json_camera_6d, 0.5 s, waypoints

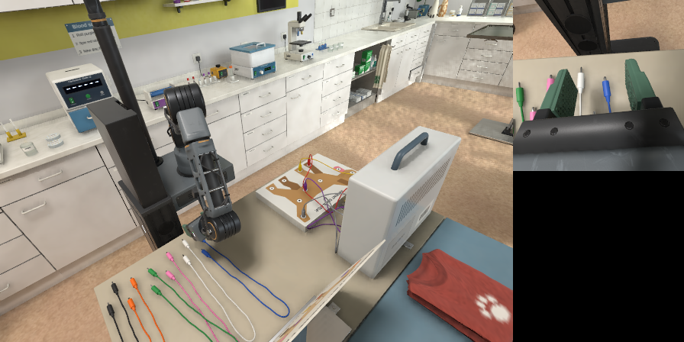R -192 168 839, -56 13 82, 69 -47 55, 60. Base. Camera 699, -8 -81 -58
{"arm": {"position": [-0.192, 0.168, 0.839], "rotation": [-0.458, -0.872, -0.173, 0.689, -0.471, 0.552], "gripper": 0.060}, "base": [0.000, 0.000, 0.000]}

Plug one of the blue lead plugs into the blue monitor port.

{"arm": {"position": [-0.183, 0.222, 0.877], "rotation": [-0.468, -0.864, -0.185, 0.665, -0.482, 0.570], "gripper": 0.023}, "base": [0.000, 0.000, 0.000]}
